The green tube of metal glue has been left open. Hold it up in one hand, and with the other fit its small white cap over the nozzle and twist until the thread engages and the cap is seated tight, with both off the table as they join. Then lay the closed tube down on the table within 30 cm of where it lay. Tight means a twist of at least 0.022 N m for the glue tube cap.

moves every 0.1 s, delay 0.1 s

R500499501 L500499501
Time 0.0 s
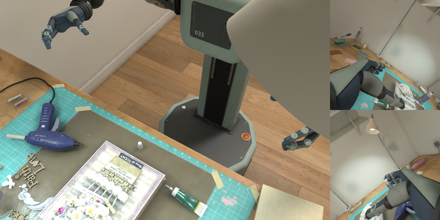C550 R436609403531506405405498469080t513490603i518589604m503590605r489590602e438629521 L555611334401516498496488599081t513510603i518411604m503411605r489410602e652634389

hold
L501500501i501500500r500509501
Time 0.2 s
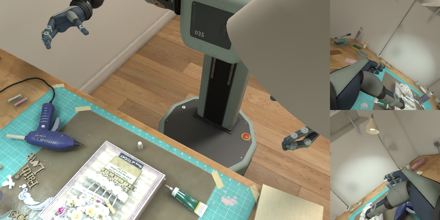C550 R435609403531506405405498469080t513490603i518589604m503590605r489590602e438629521 L555611334401516498496488599081t513510603i518411604m503411605r489410602e652634388

R501500501 Lm501500500r500536496
Li502500500m502500500r502554473
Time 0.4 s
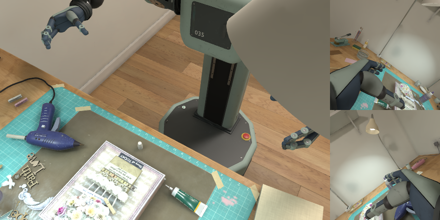C550 R435609403531506405405498469080t513490603i518589604m503590605r489590602e438629521 L555611334401516498496488599081t513510603i518411604m503411605r489416603e652634389

Lr502544457
Lr502520462
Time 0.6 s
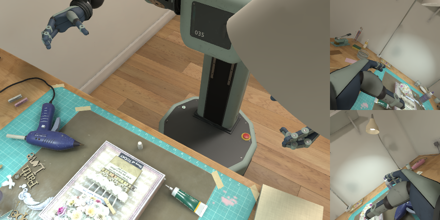C550 R436609403531506405405498469080t513490603i518589604m503590605r489590602e438629521 L555611334401516498496488599081t513510603i519411604m505411605r490457588e652634389

hold
Lr500501494
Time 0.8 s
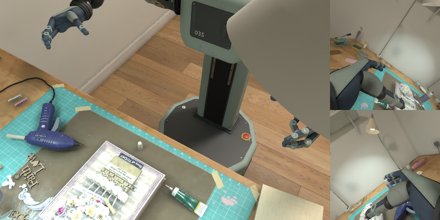C550 R436609403531506405405498469080t513490603i518589604m503590605r489590602e438629521 L555611334401516498496488599081t513511603i520411604m505411605r491467560e652634389

Li500501501r500499496
R505502497503498503500t500503501i500497501m500496500r500496500 L496502499499502499500t500497501i500506501m500504500
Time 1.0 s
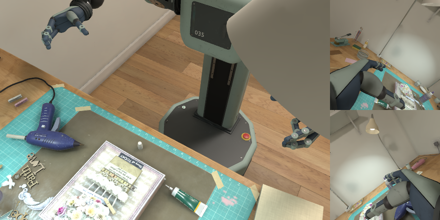C550 R436609403531506405405498469080t513490603i518589604m503590605r489590602e438629521 L555611334401516498496488599081t513511603i520411604m505411605r491467558e652634389

R511506492508496507500t500507501i500493501m500493500r500493500 L490505497497504496500t500493501i500510501m500507500
R516508488512494510500t500510501i500490501m500490500r500490500 L486508495496506494500t500490501i500511500m500510500
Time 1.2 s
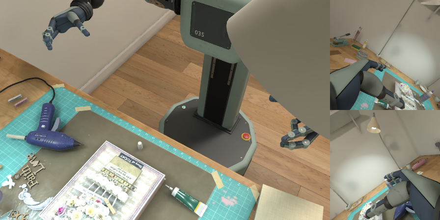C550 R437610402532510406406497467080t513491604i518587605m503587605r490587602e438628521 L554612334402517500498489599081t513509604i520416606m505413605r491466556e652634388

R517508486513493511500t500511500i500490500m500489500r500490500 L484510495496507494500t500489500m500511500
R517508486513493512500t500511500i500490500m500489500r500489500 L483510495495507494500t500489500i500506499m500511500
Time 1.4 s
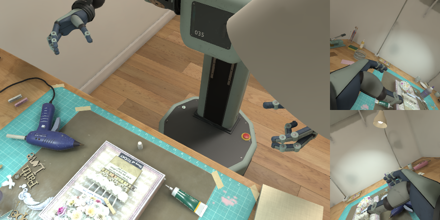C550 R440612399535521409408493462070t513498605i518580606m503581605r490581602e435624518 L550614333403522504503492600068t513502605i520424606m505419605r491466556e652631386

R518509487513494512500t500511500i500490500m500489500r500489500 L483510495495507494500t500489500m500511500
R518509487513494511500t500511500i500489500m500489500r500489500 L483510495496507493500t500495500i500505500m500505500
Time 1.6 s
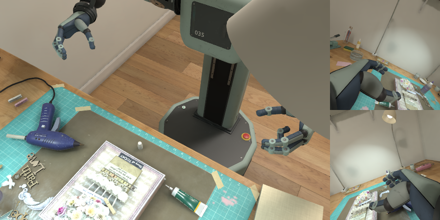C550 R444615396538534414410489457056t513505605i518574606m503574605r490574602e433618514 L546617332404527509508496600057t513496604i520426605m505426605r491466556e651629384

R517509486513494511500t500511500i500489500m500489500r500489500 L484510495496507493500i500501500m500501500
R517509486513493511500t500504500i500496500m500495500r500494500 L483510495495507494500t500488499i500507500m500505499r500500498
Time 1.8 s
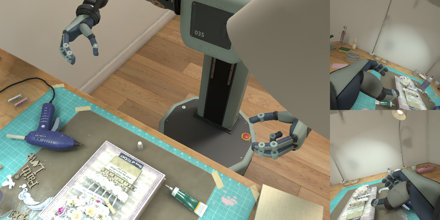C550 R448617393538545419413487452043t513511605i518567606m503567605r490567602e431610509 L543619331406532513513498599050t513492605i520429605m505430605r491466556e650626381

R518509486513493511500t501511498i500494499m500497499r500495500 L483510495495507494500t500499500i500502500m500502500r500501500
R518509486513493511500t500499500i500498500m500498500r500499500 L483510496495507493500t500492500i500505500m500505500r500500499
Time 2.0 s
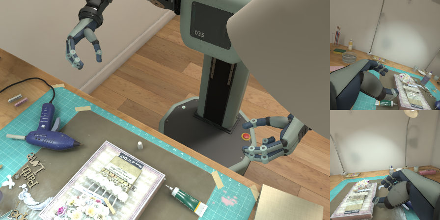C550 R452620389538558428418485445034t513516604i518563605m503563605r490563602e430599500 L538622329409538518520502598041t513486604i520432605m505433605r491466555e647621377

R518509486513494511500t500501500i500496500m500496500r500497500 L483510496496508493500t500504500i500499500m500499500r500500501
R519509486513494512500t500502500i500498500m500499500 L482510495496508494500
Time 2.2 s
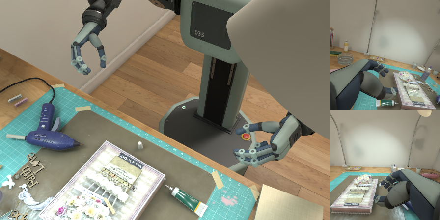C550 R456623386536568436422484439031t513517604i518561605m503561605r490561602e431592493 L534625329412543522526504597040t513486604i520433605m505434605r491466555e645617374

R519509486513493511500t501521495i500489498m500495499 L482510495495507494500m500498500
R518509486513493511500t499500500i500499500m500499500r500499500 L483510495495507494500
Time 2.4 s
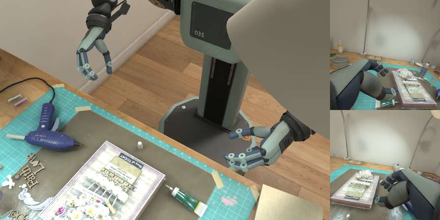C550 R459625383533575443425484436028t513519604i518559605m503560605r490560602e432588489 L531627328415546524530505595044t513489604i520432605m505432605r491466556e643615372

R518510486513493511500t500501500i500499500m500499500 L483509496495507493500
R518510486513494511500t499492502i500505501 L482510496495507493500
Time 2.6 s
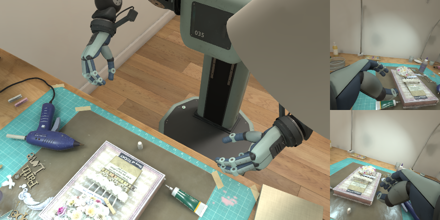C550 R462627380530583452430485430019t513526603i518555605m503559605r490560602e434581482 L528629327419551527536507593045t513490604i520432605m505432605r491466556e640612369

R518510486513494511500t500496501 L482509495495507494500
R519510486513493511500 L482510496496507494500
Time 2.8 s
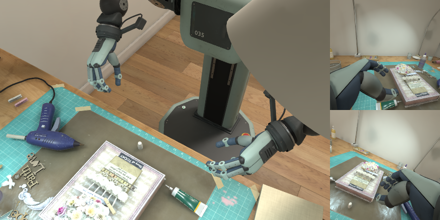C550 R467630376523591465435488425024t512521604i518558605m503559605r490559602e441573469 L523632325424557530542509590046t513490604i520432605m505432605r491466556e634607364

R519510486513493511500e524486461 L482509496496507493500
R518510486513494511500 L483509496496506494500
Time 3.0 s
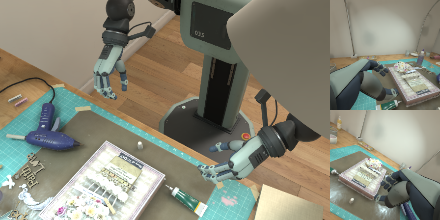C550 R470632374519594473439490421026t512520604i518559605m503559605r490559602e443571465 L520634325427561532546509588046t513490604i520432605m505432605r491466556e632606363

R518510486513494511500 L484508497496506494500
R518510486512493511500 L486508497496506495500
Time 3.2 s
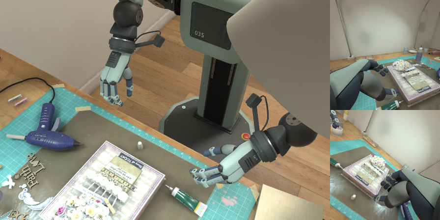C550 R473635371512598484443493418026t512520604i518559605m503559605r490559602e449569457 L517637324431565533551510586046t513490604i520432605m505432605r491466556e627603360

R518510486512493511500 L487507498496505495500
R514508490509495508500 L491505499497503497500
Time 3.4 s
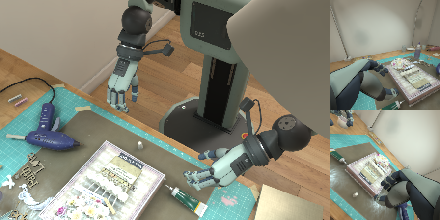C550 R477637368505600494448497414026t512520604i518559605m503559605r490559602e455566449 L514639323436568534555510583046t513490604i520432605m505432605r491466556e623602358

R506503497504498504500 L496501500499502499500
hold
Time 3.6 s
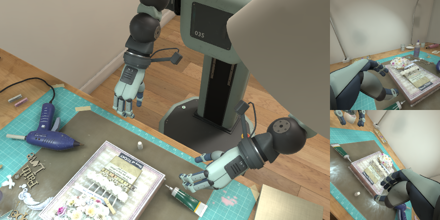C550 R479639365500600500451500413026t512520604i518559605m503559605r490559602e461566443 L513640322437570534557511582046t513490604i520432605m505432605r491466556e621600357

hold
hold
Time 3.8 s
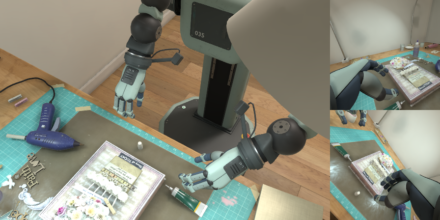C550 R479639366500600500451500413026t512520604i518559605m503559605r490559602e462566442 L512640323438570535557511581046t513490604i520432605m505432605r491466556e620600357

hold
hold
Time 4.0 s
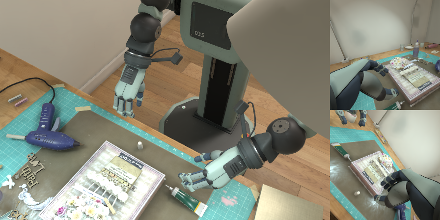C550 R479639366500600500451500413026t512520604i518559605m503559605r490559602e462566442 L512639323438570535557511581046t513490604i520432605m505432605r491466556e620600357

hold
R500499502
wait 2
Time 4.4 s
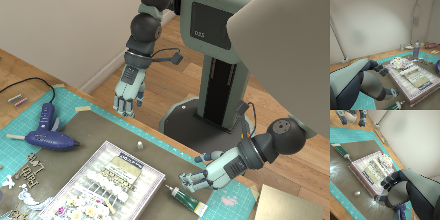C550 R479639366500600500451500413026t512520604i518559605m503559605r490559602e462566442 L512640322438570535557511581046t513490604i520432605m505432605r491466556e620600357

hold
R500501501 L499502502
R500507501e499510498 L499507502e498509499
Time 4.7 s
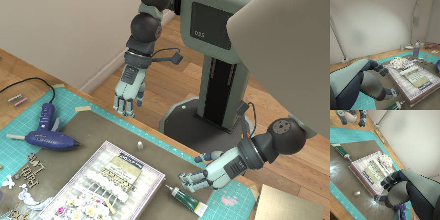C550 R479639366500600500451500413026t512520604i518559605m503559605r490559602e462566442 L512640323438570535557511581046t513490604i520432605m505432605r491466556e620601357

R500516501e499519499 L500515501e499517499
R499523501e499524499 L500522501e499522499
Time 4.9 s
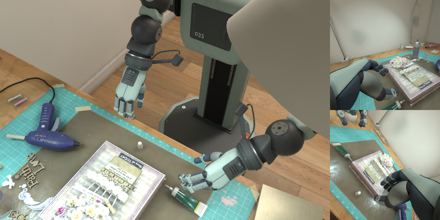C550 R479642366500600500451500413026t512520604i518559605m503559605r490559602e462569442 L512643323438570535557510581046t513490604i520432605m505432605r491466556e620604357

R499526501e499524497 L500526501e499523499
R500524502e499523498 L500524502e499522499
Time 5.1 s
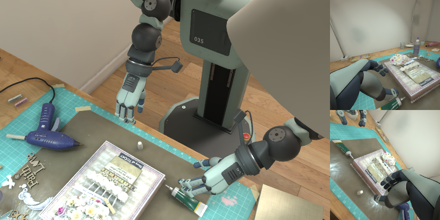C550 R479648366500600500451500413026t512520604i518559605m503559605r490559602e462574442 L512649323438570535557511581046t513490604i520432605m505432605r491466556e620609357

R500521502e500522499 L500521501e499522499
R500520502e500522499 L500519502e498521499
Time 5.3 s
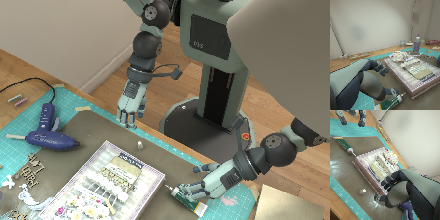C550 R479653366500600500451500413026t512520604i518559605m503559605r490559602e462579442 L512654323438570535557511581046t513490604i520432605m505432605r491466556e620614357

R500520501e500522499 L500519501e498521499
R500520501e500522499 L499519501e498521499
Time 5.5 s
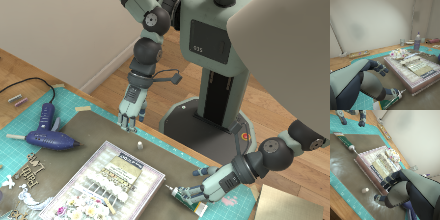C550 R479656366500600500451500413026t512520604i518559605m503559605r490559602e462581442 L512657323438570535557511581046t513490604i520432605m505432605r491466556e620616357

R500519501e500521500 L499519501e498521499
R499514501e501520501 L500514502e499519500
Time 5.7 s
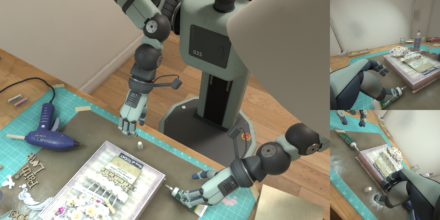C550 R479661366500600500451500413026t512520604i518559605m503559605r490559602e462586442 L512662323438570535557511581046t513490604i520432605m505432605r491466556e620621356

R499506501 L500506502e499510500
Le498503499
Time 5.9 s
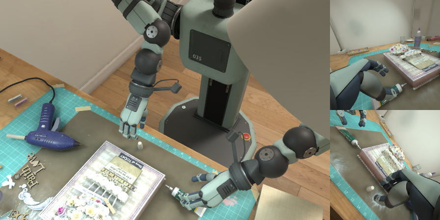C550 R479664366500600500451500413026t512520604i518559605m503559605r490559602e462590442 L512665323438570535557510581046t513490604i520432605m505432605r491466556e620625357

hold
hold
